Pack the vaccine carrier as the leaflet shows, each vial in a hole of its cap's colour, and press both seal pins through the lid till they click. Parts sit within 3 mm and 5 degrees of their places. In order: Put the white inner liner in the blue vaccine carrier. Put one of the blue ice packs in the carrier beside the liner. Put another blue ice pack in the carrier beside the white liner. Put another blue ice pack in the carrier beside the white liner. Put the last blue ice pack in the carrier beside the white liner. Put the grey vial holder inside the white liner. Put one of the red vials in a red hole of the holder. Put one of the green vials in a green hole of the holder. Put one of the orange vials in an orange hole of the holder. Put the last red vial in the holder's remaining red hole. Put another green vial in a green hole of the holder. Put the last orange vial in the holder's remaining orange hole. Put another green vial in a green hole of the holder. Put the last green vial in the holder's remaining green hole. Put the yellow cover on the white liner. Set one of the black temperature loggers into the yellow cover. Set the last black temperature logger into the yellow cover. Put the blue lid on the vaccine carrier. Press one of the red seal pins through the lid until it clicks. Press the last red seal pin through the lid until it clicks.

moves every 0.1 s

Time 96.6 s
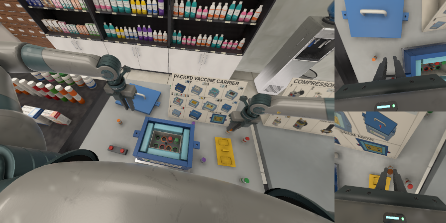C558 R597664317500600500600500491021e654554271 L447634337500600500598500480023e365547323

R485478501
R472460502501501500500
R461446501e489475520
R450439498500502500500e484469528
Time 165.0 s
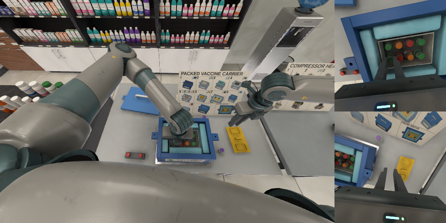C558 R584633311500600500599500515024e654540271 L508656294496600500600504497020e453568352

hold
L499499499
hold
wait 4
L499499499500500500510
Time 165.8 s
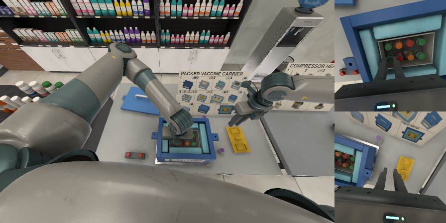C558 R584633311500600500599500515024e654540271 L508657294496600500600504497020e453568352

L499500500500500500503
hold
hold
L499499499
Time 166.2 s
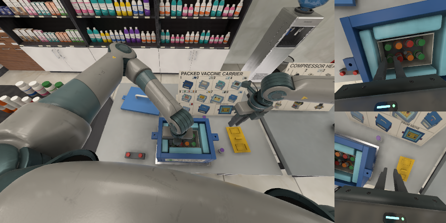C558 R584633311500600500599500515024e654540271 L508657294496600500600504496023e453568352

hold
hold
hold
hold
R502502498500506500505 L498487499
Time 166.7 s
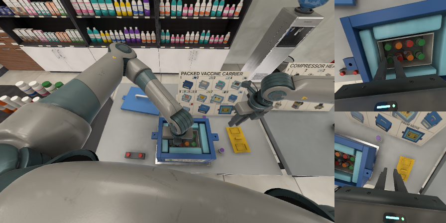C558 R584633311500600500599500515024e654540271 L508657294496600500600504497023e453568352

R505505498500512500500 L498473500
R511510497500522500500 L494452505
R516514496500530500500 L488439512
R519517495500536500500 L474441528
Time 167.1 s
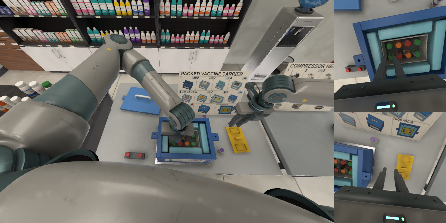C558 R587635311500600500600500496029e655542268 L507645295496600500600504497023e451559353

R521518494500540500500e509513480 L460452544500500499500
R521519494500541500500e509510480 L447467555
R521519494500542500500 L438476559
R521519494500542500500 L432483557500500499500
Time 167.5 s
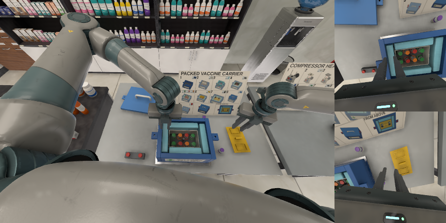C558 R592641309499600500591500459029e658546262 L495633308497600500600503496023e424545353

R523520494500542500500 L428487554500500499500
R523520494500542500500 L424490549500500499500
R523519494500542500500 L421492545500500499500
R522519494500542500500 L419495539501500499500
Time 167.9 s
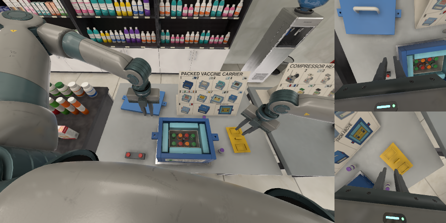C558 R600648308499600500564500423029e661551255 L474629325499600500600501496023e390542341

R522519494500542500500 L421499534501500499500
R521520495500541499500e503509488 L437509523
R518521495500539499500e502507492 L457516515
R514524496500529500500 L477516508
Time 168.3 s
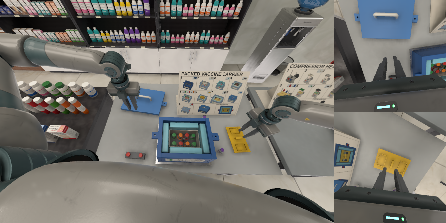C558 R607654307499600500524500403029e662554250 L452630336500600500600500496023e368544326

R511526497
R507519498501508500500
R503511498
hold
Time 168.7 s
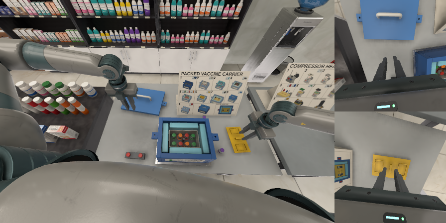C558 R610661306499600500504500400029e662556249 L448633337500600500600500496023e366545324

R499500499500500500500
hold
hold
hold
